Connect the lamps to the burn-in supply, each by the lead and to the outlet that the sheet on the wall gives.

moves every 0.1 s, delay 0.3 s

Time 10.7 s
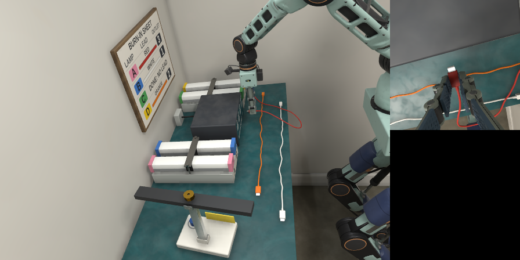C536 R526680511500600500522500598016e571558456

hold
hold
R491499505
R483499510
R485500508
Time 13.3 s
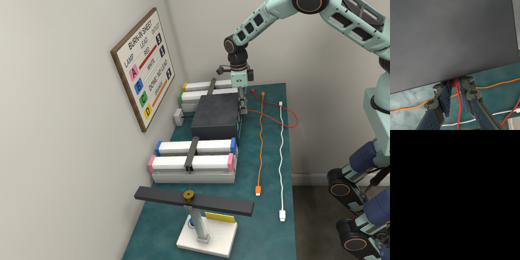C536 R517680514499600500522500598016e567563458

R504494499
R509482498
R514474503500503500500
R518473513499509500500
R519480526499516501500
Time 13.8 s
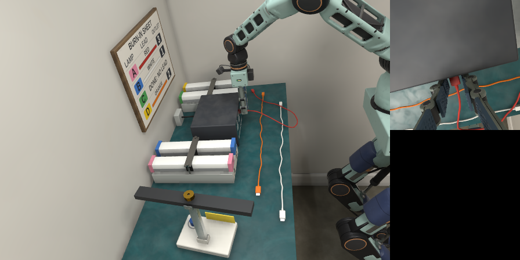C536 R519678514500600500522500598025e569560457

R516491539499522501500
R514498545499525501500e489513521
R513501548499527501500
R512501547499527501500
R513501548499526501500
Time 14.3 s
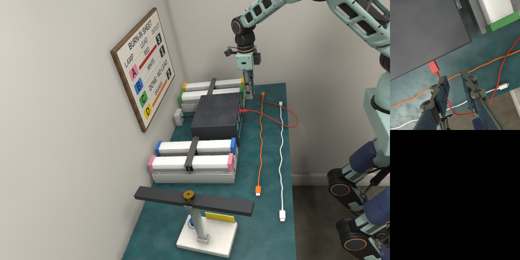C536 R527668527498600499548502588025e571559464

R513502548499526501500
R513501548499526502500
R512502548500525502500
R512503547500525501500e496523531
R510511542500522501500e496526530
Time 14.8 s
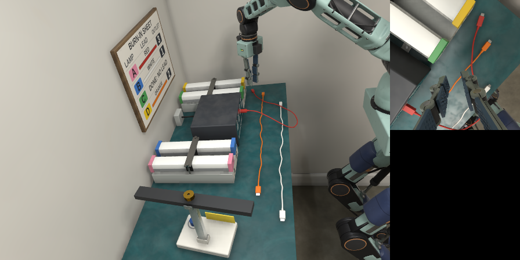C536 R534668554496600498585504553025e567568480

R507524536500518501500e497527529
R503533524500513501500e497524522
R499535512e495520512
R497531504501501501500
R497525501
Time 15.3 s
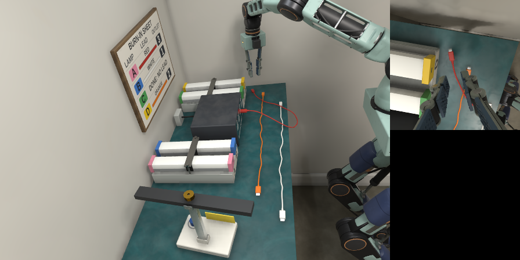C536 R539676577494600498599506514025e565583497

R498516500
R500507499
hold
R500499500
hold
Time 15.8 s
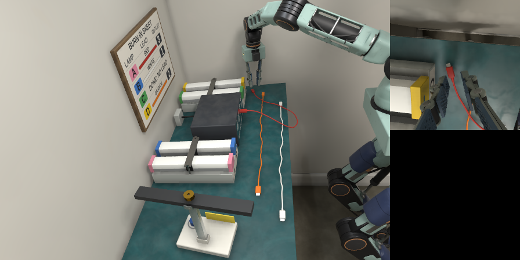C536 R538689578493600499599507511025e563588499

R497504500500500499494
R493511499500501498500
R492515499500501498500
R495514500
R499511500
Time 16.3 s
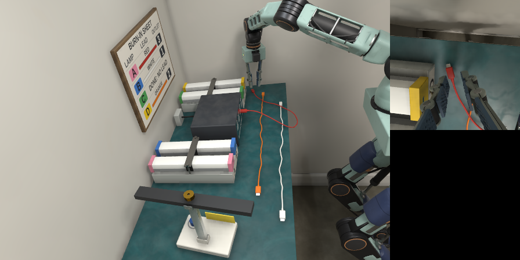C536 R537690578494600499599506511022e562590499

R500507500
R500504500
R500502500
hold
hold
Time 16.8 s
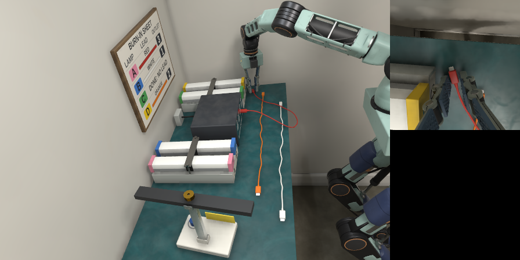C536 R535696578495600499599505510019e561594500

R500500500500500500481
hold
hold
hold
hold
hold
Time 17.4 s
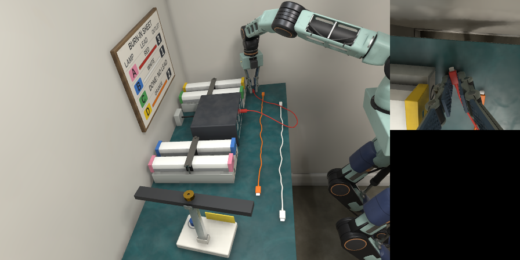C536 R535697578495600499599505510013e561594500

R500498499500499500500
R503487496500496500500
R506474492500492500500
R511464486500487500500e505471483
R515461479500482499500
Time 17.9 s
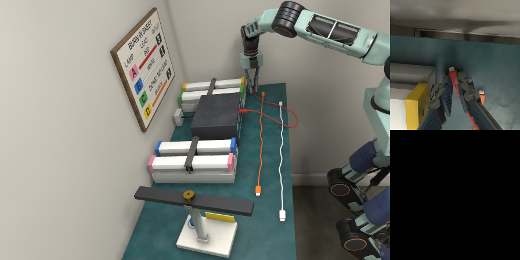C536 R536694577495600499599505513012e562591499

R514462472500478499500
R511467465500477499500
R505476457499477499500
R500483451499478499500
R496489449499479499500e510475465
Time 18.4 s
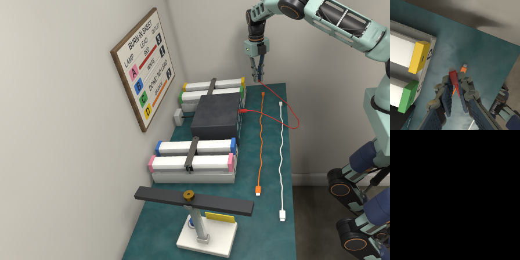C536 R543675564495600499588505546012e567571486

R494492449499480499500
R493494449499481499500
R494494448500480499500
R494494449500481499500
R493494449499483499500
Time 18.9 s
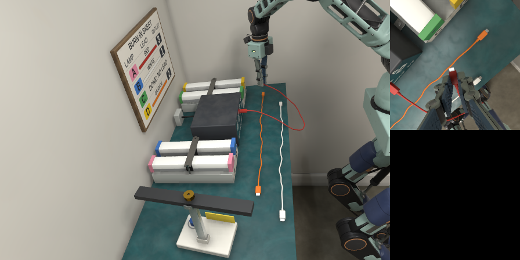C536 R541668537497600497564505577012e575556468

R492496449499485500500e517487475
R491498448499487500500
R490501449499490499500
R489503449499494499500
R488504449500496500500
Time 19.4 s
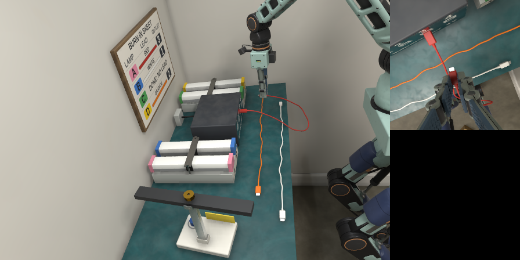C536 R538666508498600496536504593012e586548453

R489505450500497500500
R488505450499497500500e506499480
R488506449499497500500e504501480
R488506449499497500500e503501481
R488505450e502502482
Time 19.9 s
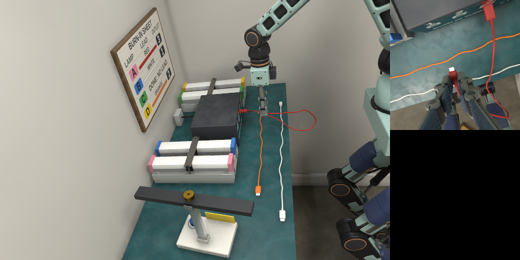C536 R532668481499600496528504596012e591545443

R487505450499498501500e501503482
R485507451499497501500
R480510455499497500500
R474512461
R470513471
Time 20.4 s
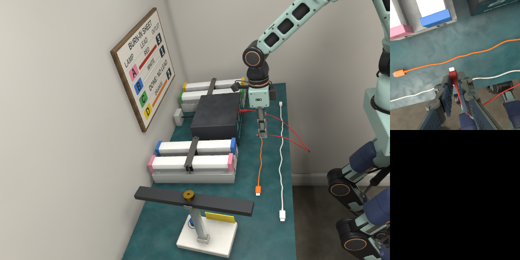C536 R525671453499600496523504597012e591547432

R470513481500499501500
R475512489
R481509494
R489504498
R496501500
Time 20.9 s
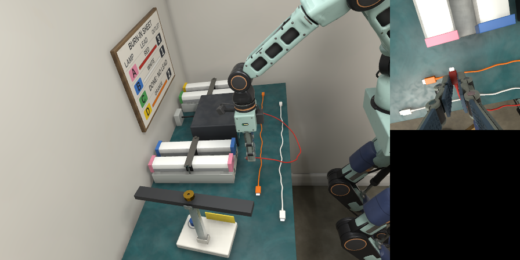C536 R510678438500600496521504598012e580557424

hold
hold
R495500506
R489500512
R489501510
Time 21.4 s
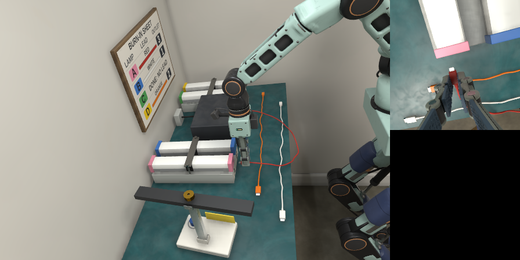C536 R508680437499600496521504598012e578559424

R492500504
R494499501
R495500502
R493500502
R492500502
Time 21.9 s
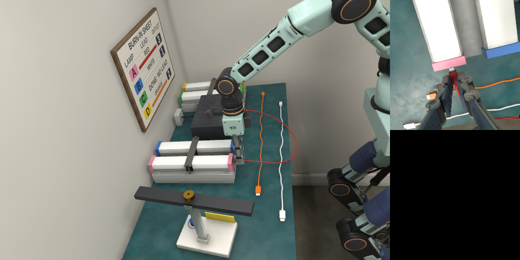C536 R503680441500600496521504598012e575561425

R490500502500500502500e498504497
R489500503501500503500e499503497
R489500503501500504500
R493500502501501504500
R495500501500501503500
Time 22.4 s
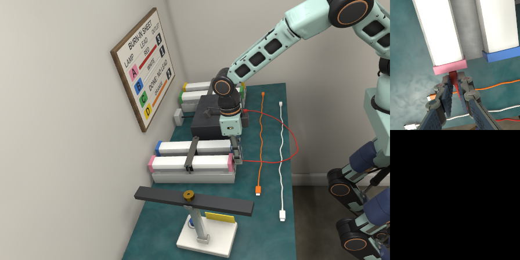C536 R501680441500600496521504598012e573563425

R498499501500500501500
R500499501500500500500
R501499500500500500500
hold
hold
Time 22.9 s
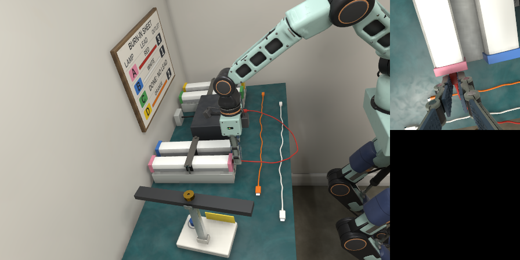C536 R501680441499600496522505598012e574562425

R501499500500500499513
hold
R501500500
hold
R503494499
R508482498
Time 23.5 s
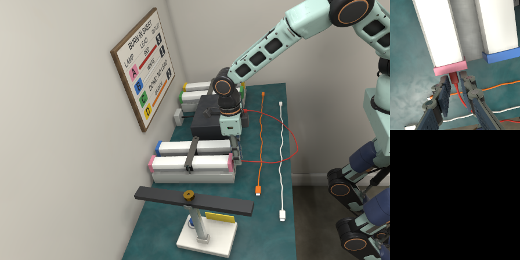C536 R501680441499600496522505598025e574562425

R515474503500501500500
R522473512500504500500
R525480524500508500500
R525490535500511499500e514487510
R523498541500512499500
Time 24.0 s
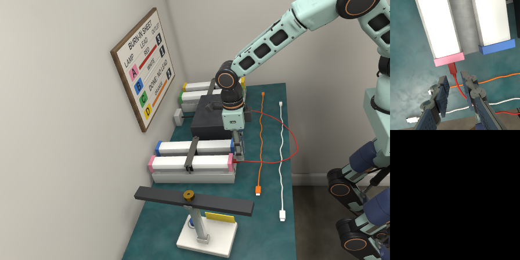C536 R506671442499600496523505597025e582555427

R523501544500513499500
R523501544501513499500
R523501545501513499500
R523501543500514499500
R524501545500515499500e499498511
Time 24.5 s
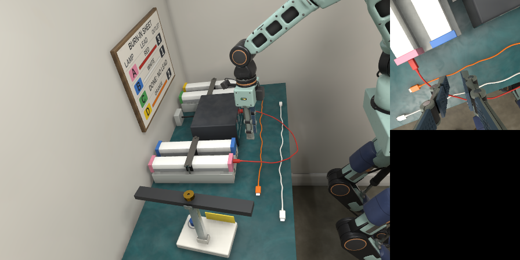C536 R519668463498600496544505590025e587549435

R523501544501516499500
R523501542501518499500
R524500544501520499500
R524500544501522499500
R524501544501523499500
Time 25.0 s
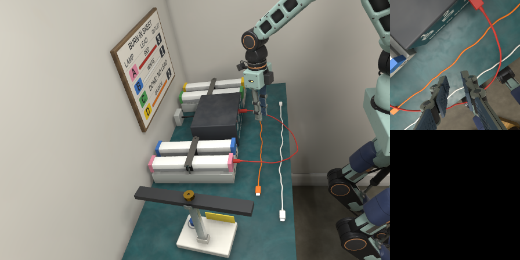C536 R532668487498600497568504574025e587547442

R524501543501523499500e487507512
R524500544501524499500
R523500543501524499500
R524502543501523499500
R524504543500523499500
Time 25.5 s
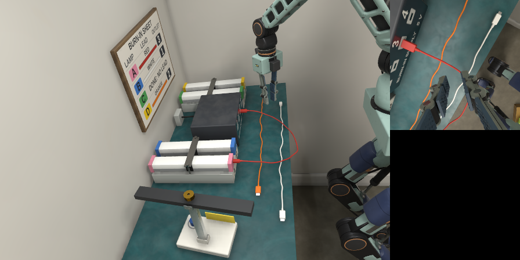C536 R545668512498600498592502538025e582550450

R521511540500523499500
R518523532501521499500e478521521
R512532521501516499500
R505535509501510500500
R501532503501507500500
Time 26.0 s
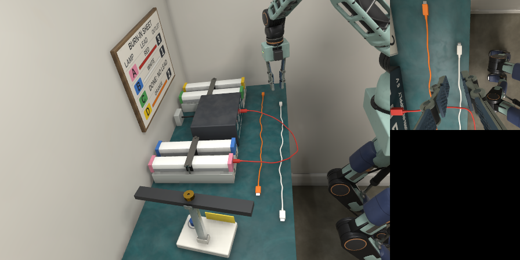C536 R557672534500600499600500494025e572558463

R500525500501504500500
R500516499501502500500
R500506500
hold
hold
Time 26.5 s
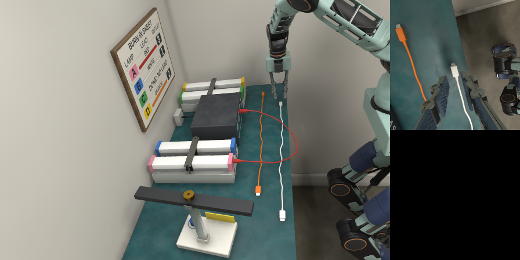C536 R560688538500600499598500478025e566566469

R500507499500500500497
R500514498
R500515499
R500511500
R500509500
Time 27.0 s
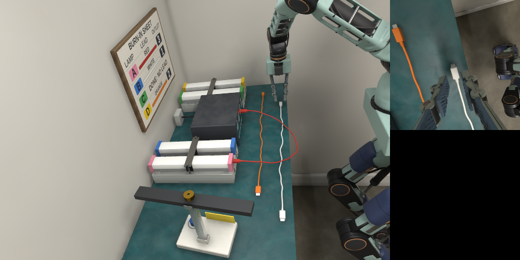C536 R560691538500600500598500478023e565567469

R500506500
R500503500
hold
hold
R500501500500500500478
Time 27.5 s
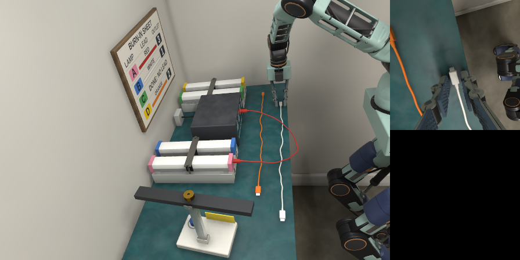C536 R560696538500600500598500478022e563569471

hold
hold
hold
hold
hold
R495495499
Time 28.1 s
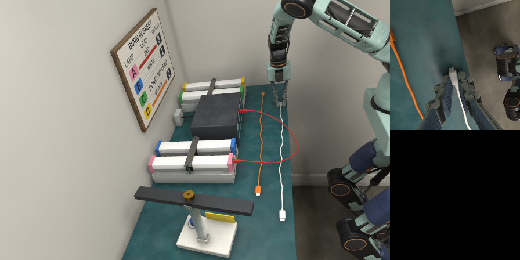C536 R560696538500600500598499478012e563569471

R488486498e499497489
R477479495e498498483
R466479492500499500500e497500482
R462481486500493500500e498498481
R465481478500483500500e503493480
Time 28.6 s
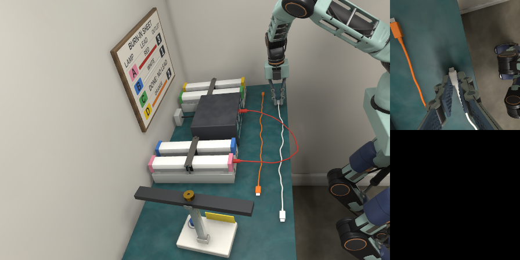C536 R554691537500600500598500478012e563568467

R474482473500476500500
R483484471500473500500
R489486472499473500500
R492487472499472500500
R494488473500472500500
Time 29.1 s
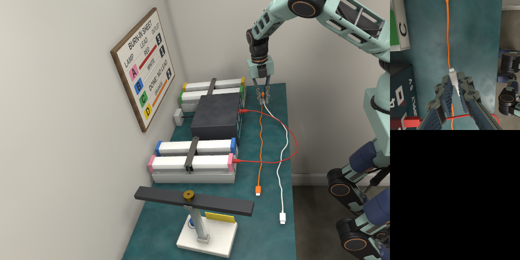C536 R538681525500600501599500511012e566563456

R494489472500472500500
R494490472500472500500
R494492471499473500500e514490489
R492496468499473499500e511492489
R491500465500473499500e510493490
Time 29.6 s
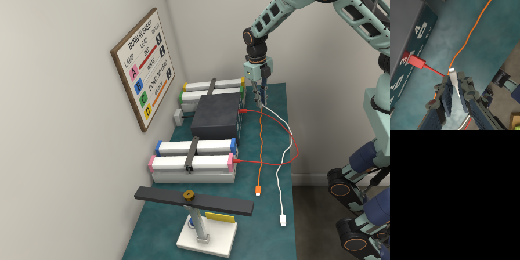C536 R534675509500600500579500561012e577554450

R489507462500473500500e507495490
R487514460500474500500e502500490
R486519458500476500500e497504489
R485522458499479500500e494506488
R483518458499483501500e493507487
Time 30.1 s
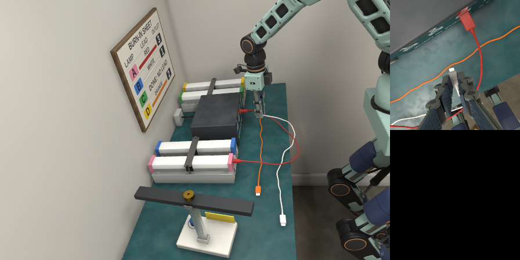C536 R529677489500600500538500592012e581551444

R479511458499489501500
R478502461
R477494468500502500500
R480490476500506500500
R484489483499507500500
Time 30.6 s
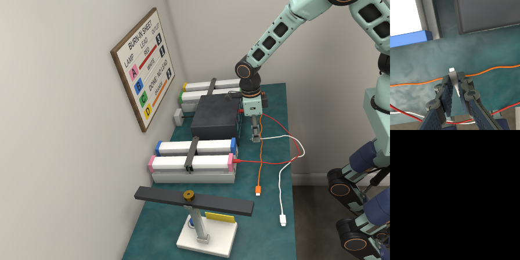C536 R519684467500600500513500599012e577555436

R490492490499505501500
R496497496
R499499499500501500500
hold
hold
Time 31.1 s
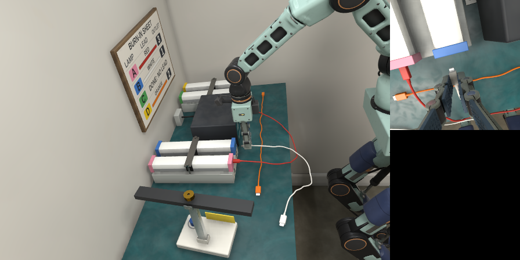C536 R512680458500600500521501598012e577557431

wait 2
R494501506
R489501511
R489500508
R492499503
R494500501
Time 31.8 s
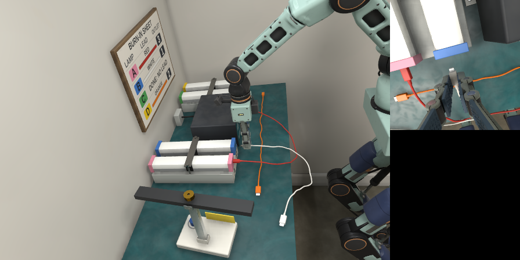C536 R510680460500600500522500598012e575558432

R495500502
R494499502501500501500
R492499502
R490499502500500502500
R489500503500500503500
